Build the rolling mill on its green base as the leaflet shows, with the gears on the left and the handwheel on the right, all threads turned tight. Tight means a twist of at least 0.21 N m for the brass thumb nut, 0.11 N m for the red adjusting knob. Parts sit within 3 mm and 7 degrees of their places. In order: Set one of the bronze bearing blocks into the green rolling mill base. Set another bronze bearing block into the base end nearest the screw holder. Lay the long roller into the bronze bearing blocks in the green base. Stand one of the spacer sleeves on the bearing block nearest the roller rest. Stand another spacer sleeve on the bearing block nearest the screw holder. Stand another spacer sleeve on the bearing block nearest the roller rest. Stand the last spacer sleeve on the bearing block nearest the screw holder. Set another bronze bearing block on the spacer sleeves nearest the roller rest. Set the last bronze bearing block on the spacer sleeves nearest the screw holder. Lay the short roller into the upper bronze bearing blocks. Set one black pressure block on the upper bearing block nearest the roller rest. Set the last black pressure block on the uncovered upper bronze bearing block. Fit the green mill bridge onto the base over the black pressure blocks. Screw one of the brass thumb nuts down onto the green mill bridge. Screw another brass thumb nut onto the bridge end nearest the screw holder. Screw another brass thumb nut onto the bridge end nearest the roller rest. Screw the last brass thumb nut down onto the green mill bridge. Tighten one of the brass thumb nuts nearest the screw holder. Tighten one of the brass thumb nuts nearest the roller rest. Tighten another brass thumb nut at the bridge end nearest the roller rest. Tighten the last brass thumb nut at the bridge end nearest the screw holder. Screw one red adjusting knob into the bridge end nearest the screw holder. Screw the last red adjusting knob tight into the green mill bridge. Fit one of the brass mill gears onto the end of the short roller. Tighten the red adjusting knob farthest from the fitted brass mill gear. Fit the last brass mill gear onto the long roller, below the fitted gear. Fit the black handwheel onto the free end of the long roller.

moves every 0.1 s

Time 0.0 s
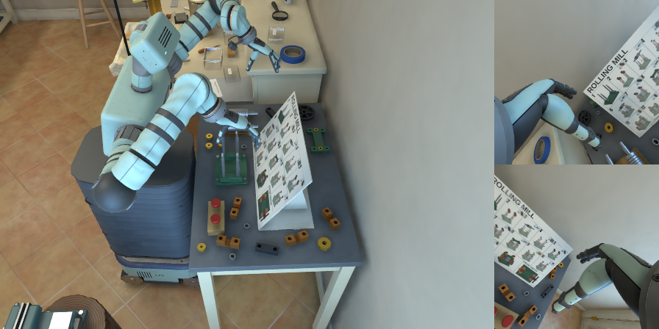C549 R493676425500600500600500495081t513490603i518589604m503590605e425664375 L513688525500600500400500505081t513510603i518411604m503410605e474664597

R499498501 L499499501
R499499501
R501500503502500500500
R504501506505501501500
R508504510508502502500
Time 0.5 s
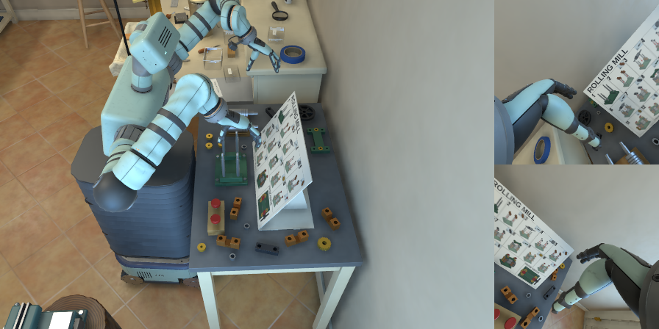C549 R494677427499600504600501495081t513490603i518589604m503590605e426664375 L513688525500600500400500505081t513510603i518411604m503410605e474664597

R512506514511502503500
R515508518515503504500
R518509521520505505500
R521510525524507506500
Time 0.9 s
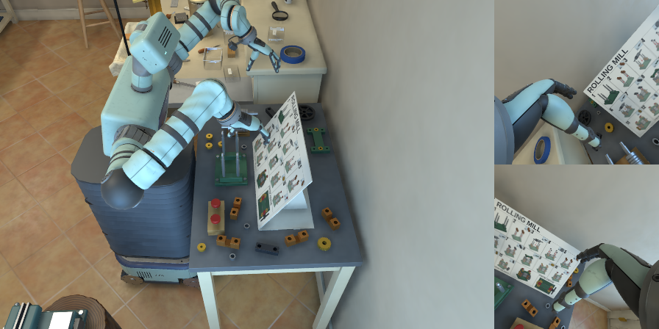C549 R500680433494597522599508491081t513490603i518589604m503590605e431663376 L513688525500600500400500505081t513510603i518411604m503410605e474664597

R525511528528510508500
R528512530533513511500e523509502
R532511531538516514500
R538511528542520517500
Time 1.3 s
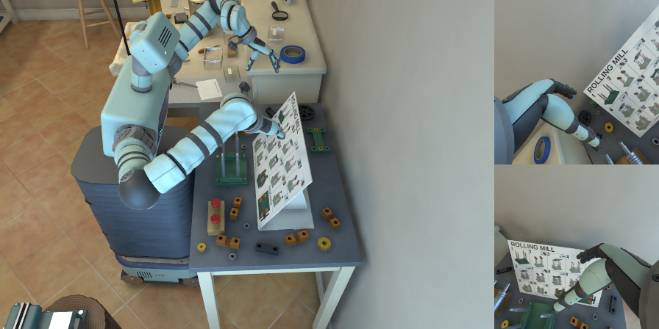C549 R514686449488570570592534482081t513490603i518589604m503590605e440666377 L513688525500600500400500505081t513510603i518411604m503410605e474664597

R544510522546525520500
R550512513550530524500 L498498500
R557517500553535527500e526531500
R564527484556540531500e526540499
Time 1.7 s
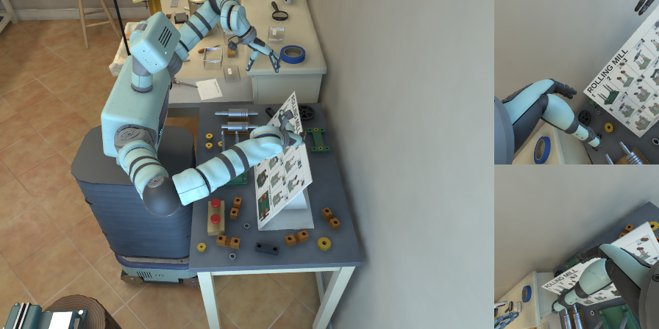C549 R537690456514503599564576489081t513490603i518589604m503590605e451675378 L513688525500600500400500505081t513510603i518411604m503410605e474663597

R566540464559544534500
R558544452560545535500
R542532457559539534500
R527521466558532532500
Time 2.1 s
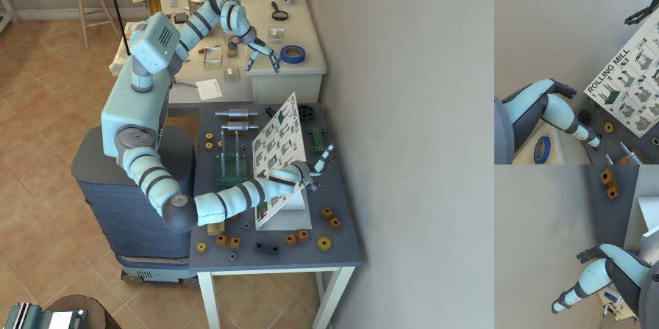C549 R565704437578458546524588541081t513490603i518589604m503590605e458691378 L513688525500600500400500505081t513510603i518411604m503410605e474663597

R519511473556527530500
R513505479553523527500e507513503
R509502485551519525500e505512502
R506502490550516526500e505507503
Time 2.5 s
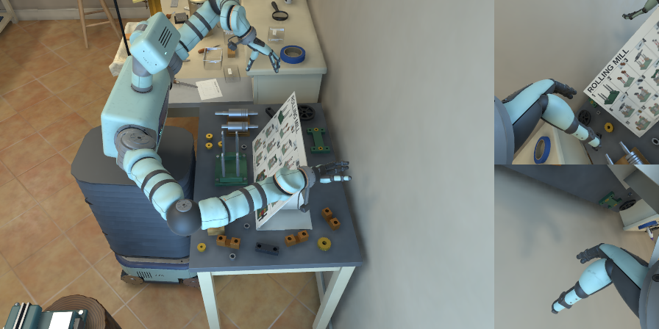C549 R573709425598486487517540590081t513490603i518589604m503590605e460696379 L513688525500600500400500505081t513510603i518411604m503410605e474664597

R502504495549515527500e505506503
R497507499548514527500e505505503
R495515493545516529500e502508501
R492525477539520532500e499509499
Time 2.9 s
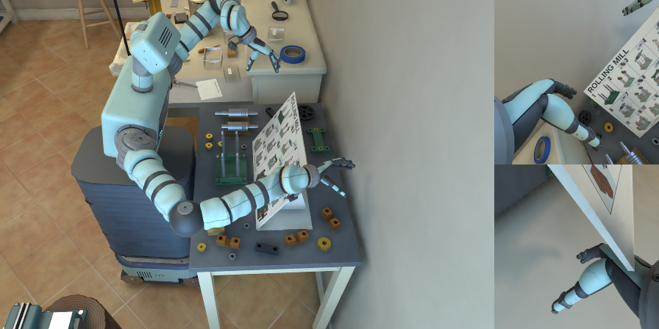C549 R573714423590536474532487594081t513490603i518589604m503590605e461698379 L513688525500600500400500505081t513510603i518411604m503410605e474663597

R487536467535522535500e496510497
R480538468532521536500e496511497
R475534476530518534500e496512497
R472527484528515531500e496510497
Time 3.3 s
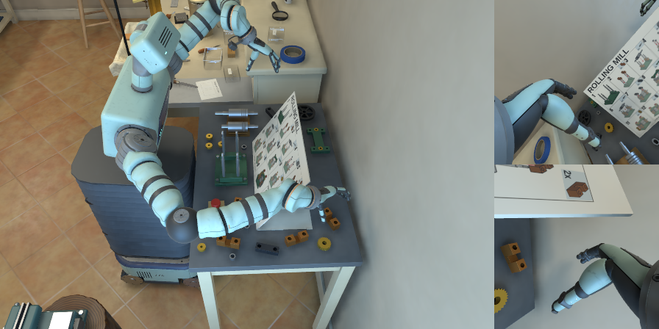C549 R563734409542590489575472560081t513490603i518589604m503590605e458702377 L513688525500600500400500505081t513510603i518411604m503410605e474663597

R471519491526512529500e497509498
R472512496524509525500e497509498
R474507499522507522500e496508498
R476502500520505519500e498507499
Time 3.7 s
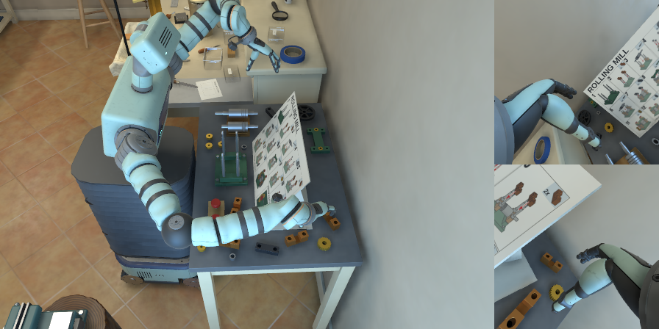C549 R550741407505598521591487539081t513490603i518589604m503590605e455706375 L513688525500600500400500505081t513510603i518411604m503410605e474664597

R480498501517503516500e499506500
R483497501514502513500e499504500
R486497501511501510500e499504500
R490496502508501507500e501505501
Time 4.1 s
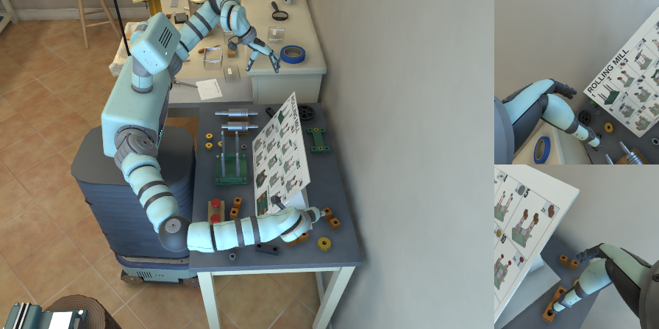C549 R542741408487589543594498534081t513490603i518589604m503590605e453707374 L513688525500600500400500505081t513510603i518411604m503410605e474664597

R493496502505500504500
R496498501502500502500
hold
R499498501500500500500
hold
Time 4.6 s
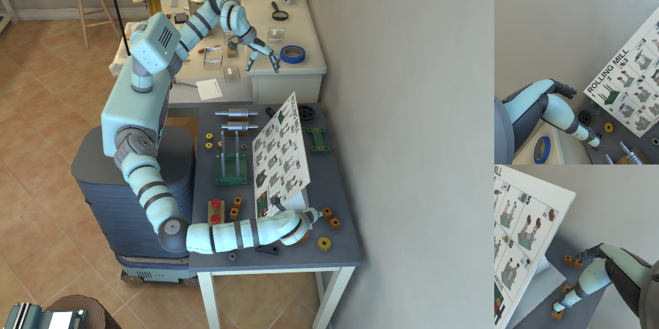C549 R540740408483586547594500534081t513490603i518589604m503590605e453708374 L513688525500600500400500505081t513510603i518411604m503410605e474664597

hold
R499498501
hold
R498497502
R498496502
hold
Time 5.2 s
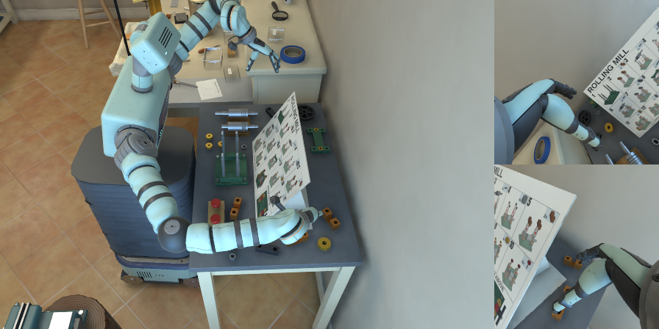C549 R540740408483587547594500534081t513490603i518589604m503590605e453708374 L513688525500600500400500505081t513510603i518411604m503410605e474664597

hold
R498515501
R498531501
R499535501501500499500
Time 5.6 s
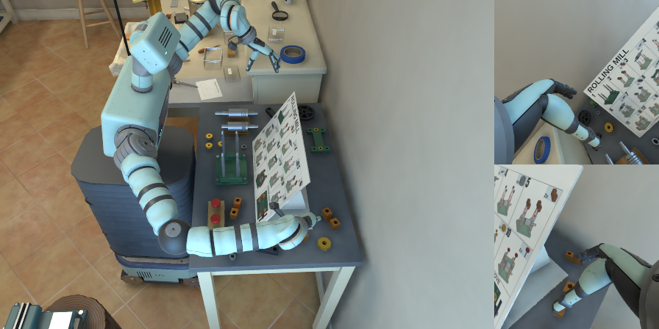C549 R540749408483586547594500534081t513490603i518589604m503590605e453711374 L513688525500600500400500505081t513510603i518411604m503410605e474664597

R499534501
R499528500500500500500
R499520501
R499512501499500500500
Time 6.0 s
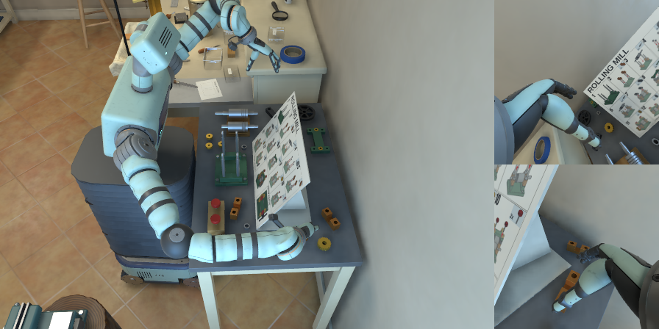C549 R540760408483586548594499534081t513490603i518589604m503590605e453718375 L513688525500600500400500505081t513510603i518411604m503410605e474664597

R499506501
R499502501
hold
hold
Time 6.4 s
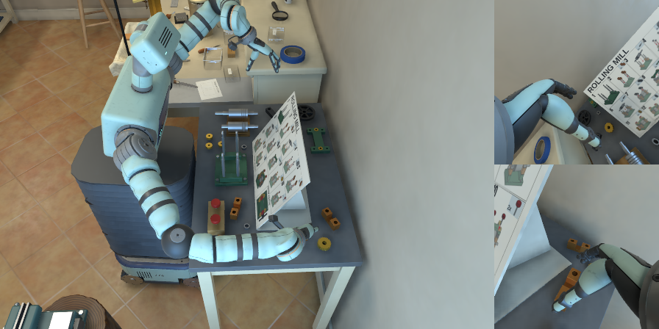C549 R540762408483586548594500534081t513490603i518589604m503590605e453719376 L513688525500600500400500505081t513510603i518411604m503410605e474664597

R498508500
R498517500
R499518501
R499514501
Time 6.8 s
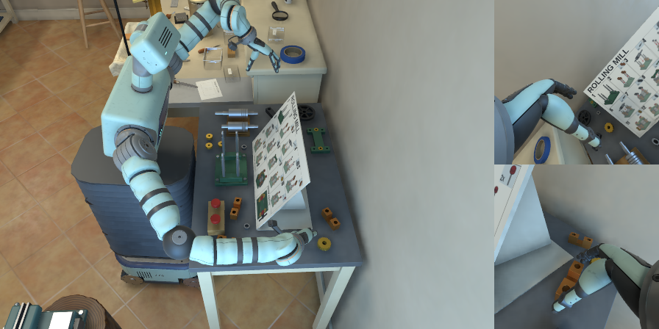C549 R540770408483586548594500534081t513490603i518589604m503590605e453723377 L513688525500600500400500505081t513510603i518411604m503410605e474664597

R499509501
R499504501
hold
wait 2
Rt500505501i500495501m500495500
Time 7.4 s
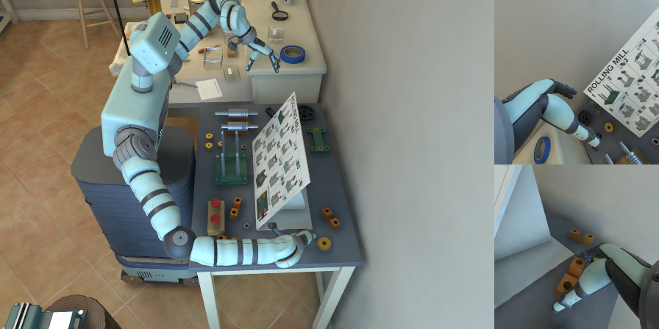C549 R540772408483586548594500534081t513490603i518589604m503589605e453724377 L513688525500600500400500505081t513510603i518411604m503410605e474664597

hold
Ri500499501m500495500
Rt500506500m500495500
Rt500506500m500495500
Rt500505500m500501500
Rt500505501i500494501m500498500
Rt500516502i499487503m500493501
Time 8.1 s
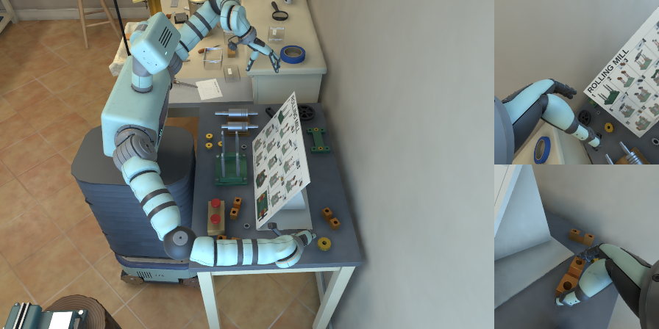C549 R540772408483586548594500534075t513498604i518586605m503585605e453724377 L513688525500600500400500505081t513510603i518411604m503410605e474664597

Rt501526500i499482503m500488500
Rt501529499i499482502
Rt501529499m500489500
hold
Ri500483502
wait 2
R497481500499500500500 L489501517499498500500
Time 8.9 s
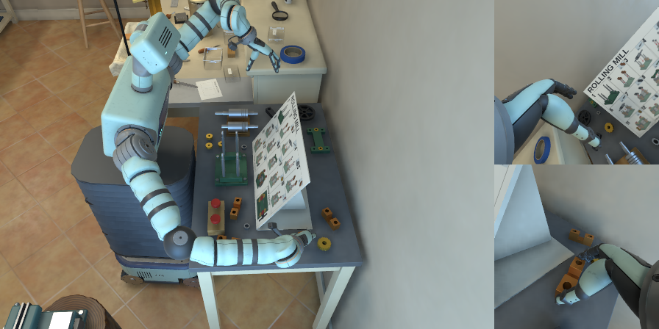C549 R540772408483586548594500534071t513499605i518583606m503583605e453724377 L513688525500600500400500505081t513510603i518411604m503410605e474664597

R494462499498500500500e496476491 L479504534499496500500
R485447497495499500500 L472506544499494501500
R476442494492499501500 L470506547500493502500
R468443493491499501500 L473505540501493501500
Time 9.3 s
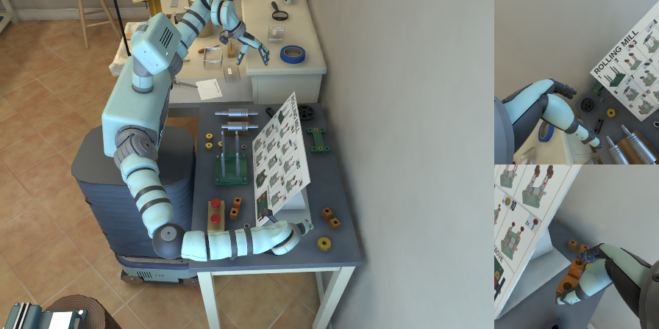C549 R536756406483589542594502534071t512499605i518583606m503583605e447710371 L504691539499600499400499498081t513510603i518411604m503410605e460666612

R462448496491499500500 L478505531501493500500
R460456510493498499500 L485503522501494500500
R461463527497499498500 L491501514501496500500
R469473543502501498500 L495501508
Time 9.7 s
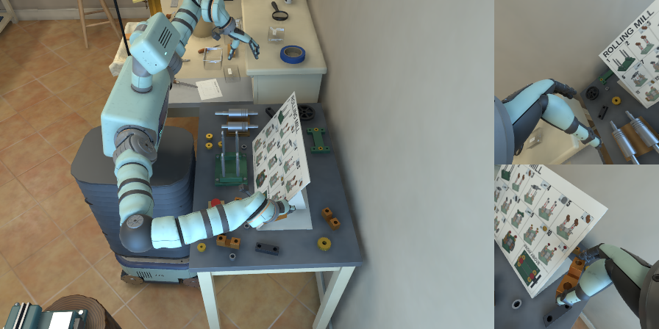C549 R519735408484594531594505535071t512499605i518583606m503583605e432692367 L496693551500600499401500489081t513510603i518411604m503410605e450668619

R479482554506502498500t503529499 L498500503500499500500
R488489559508505499500 L500499501
R494493560508507501500
R497495555508507501500
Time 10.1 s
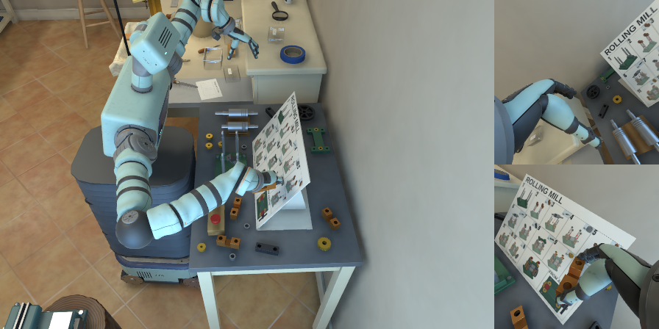C549 R512729432488591539596501529071t512499605i518583606m503583605e434692367 L495693552500600500401500487081t513510603i518411604m503410605e450668619

R498496547507506501500
R498497538506505501500
R499497528505504500500
R499497515
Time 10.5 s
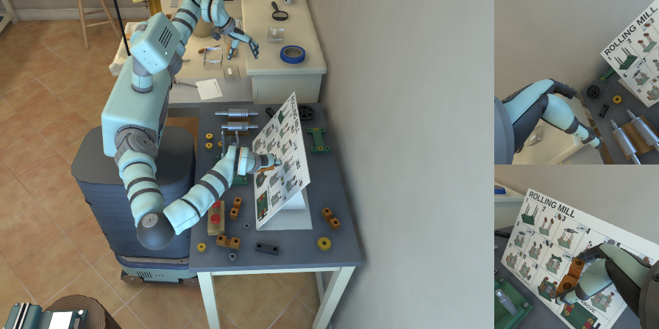C549 R511728452490587549598500520071t512499605i518583606m503583605e444697370 L495693553500600500401500487081t513510603i518411604m503410605e450668619

R499497505501501500500
hold
hold
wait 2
R499498499 L498498501
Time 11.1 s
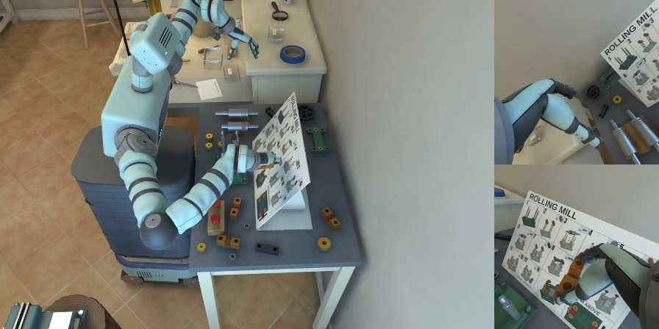C549 R511728453491586550598500519071t512499605i518583606m503583605e445697370 L495693552500600500401500487081t513510603i518411604m503410605e450668619

L497497501
hold
R499498500
hold
hold
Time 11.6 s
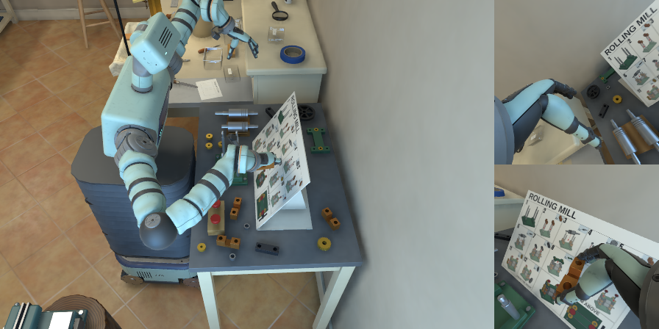C549 R511729453491586550598500519071t512499605i518583606m503583605e444697370 L495693553500600500401500487081t513510603i518411604m503410605e450668619

R499496500e501496501 L499496500
R498490500e500492501 L498491500500500499500e500494499
R497484500e499489502 L496485501e498487499
R497479500500500499500e499486502 L496480501e496480499
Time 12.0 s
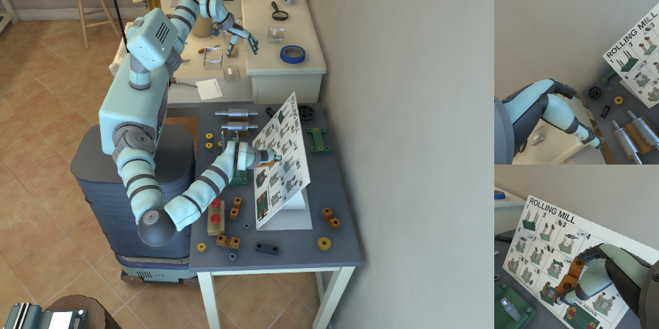C549 R511724453491586550598500519071t512499605i518583606m503583605e444694370 L495688553500600500401500487081t513510603i518411604m503410605e449665619

R497474500t503529499i498484502e499482503 L497476500e496476498
R498472500e500481504 L497473500e497477497
R500476500e500483503 L499477500500500499500e498479498
R500478500e500483503 L500480500e497479499
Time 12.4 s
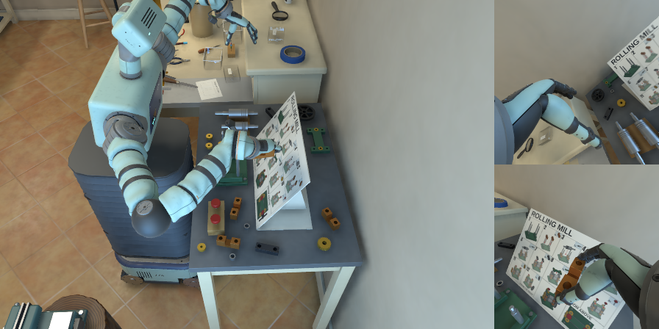C549 R511713453491586550598499519071t513500605i517583606m503583605e442685371 L494678553501600500401501487081t513510603i518411604m503410605e447655618

R499478500e499482503 L499479501e497478498
R498478500e499482503 L498479501e497478499
R499476501e499480503 L499477500500500500500e497476498
R499477501e499480503 L499477500e497477498
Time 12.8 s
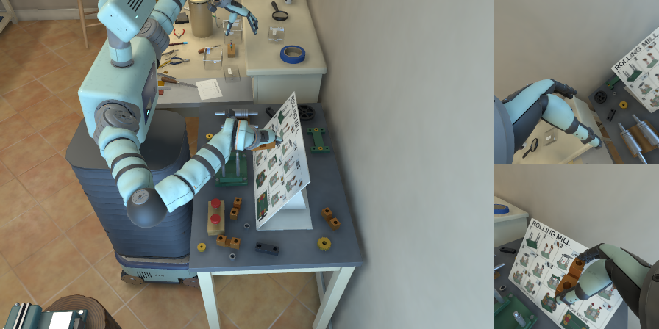C549 R511703453491586550598499519071t513500605i517583606m502583605e441676373 L494668553501600500401501487081t513510603i518411604m503410605e444644618

R499480500e499483503 L499481500e498479498
R499479500e499482503 L500480500e498479499
R499477500e499480503 L500477501e498478498
R499477500t501529498i500483502e500481503 L499478501e498478498
